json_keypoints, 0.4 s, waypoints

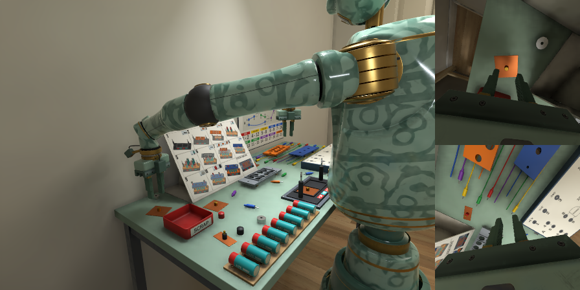R 420 -382 157, 1 0 -100, -79 -62 0, 22. L 625 304 68, -1 -1 -100, 6 -100 1, 36. Base. Camera 21 779 388, 57 -79 -22, -82 -58 -5
{"right": {"points": [419.7, -381.9, 277.0, 436.9, -369.5, 157.1, 404.1, -395.4, 157.0]}, "left": {"points": [626.1, 305.4, 188.2, 627.1, 276.3, 68.5, 623.8, 332.2, 68.0]}, "base": [0.0, 0.0, 0.000]}

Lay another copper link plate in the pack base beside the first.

{"right": {"points": [420.5, -380.6, 277.1, 437.3, -369.0, 157.0, 404.2, -394.5, 157.2]}, "left": {"points": [626.2, 304.5, 171.1, 627.7, 275.3, 51.4, 624.4, 331.2, 50.8]}, "base": [0.2, -0.2, 0.000]}
